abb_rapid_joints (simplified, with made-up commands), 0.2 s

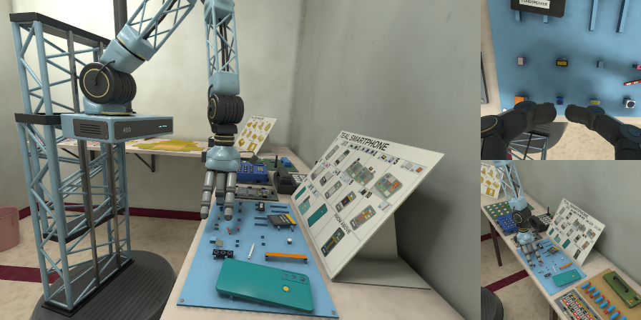R joints -10 37 -20 132 41 16 29, 529 -76 33, 1 -3 -100, 24 -97 3, 10, tips 0 -18 158, 30 124 157, 0 15 160, -30 124 157. Torso joints 531. Camera 740 -684 314, -25 94 -22, 96 27 6
MoveAbsJ [-9.6,37.2,-20.2,131.5,41.5,15.9,29.4], v10, fine, tool0;
g_MoveTo 9.8;
Set_thumb [0.0,-17.8,157.8];
Set_index [30.3,124.2,157.0];
Set_middle [0.0,15.3,160.2];
Set_ring [-30.3,124.4,157.2];
Set_torso [530.7];

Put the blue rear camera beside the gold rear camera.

MoveAbsJ [-8.6,38.1,-19.1,131.3,42.1,15.1,28.8], v30, fine, tool0;
g_MoveTo 10.1;
Set_thumb [0.0,-18.0,158.0];
Set_index [30.3,123.6,157.7];
Set_middle [0.0,15.8,160.2];
Set_ring [-30.3,124.8,157.4];
